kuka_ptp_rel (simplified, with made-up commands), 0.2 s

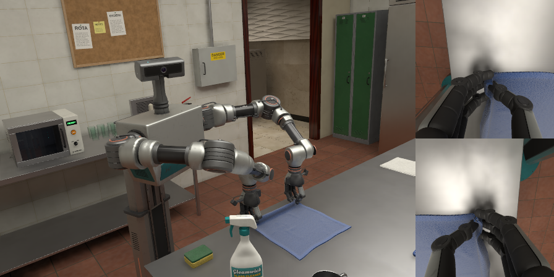R joints 93 -11 -121 84 -84 59 114, 385 120 26, 1 0 -100, -93 36 -1, 3, tips 0 -21 143, 23 -8 143, 0 0 146, -23 -7 143. L joints 94 61 -123 97 -92 60 15, 484 378 26, 0 0 -100, 93 -37 0, 2, tips 0 15 144, 23 6 143, 0 -5 148, -23 5 144. Torso joints 790. Base. Camera 1024 -1034 821, -56 77 -30, 82 56 -8

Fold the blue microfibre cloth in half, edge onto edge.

R: PTP_REL {A1 0.79, A2 0.22, A3 2.06, A4 1.59, A5 -0.33, A6 1.86, A7 1.42}
R: GRIP(0.0)
L: PTP_REL {A1 1.84, A2 2.07, A3 0.28, A4 2.49, A5 -0.20, A6 1.93, A7 0.24}
L: GRIP(0.0)
